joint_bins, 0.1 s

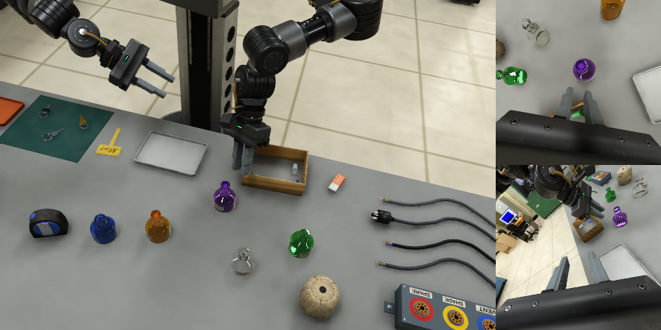R joints 71 -1 -65 78 -56 10 -98, 479 222 994, -23 86 -45, 92 5 -38, 36. L joints 102 65 -112 109 -65 -20 -73, 541 468 892, 41 11 -91, -36 -89 -27, 21. Torso joints 690. Camera 1121 701 1613, -62 -23 -75, -43 90 8

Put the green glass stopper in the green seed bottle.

126 129 129 128 129 129 128 83 129 129 128 127 125 133 113 49 128
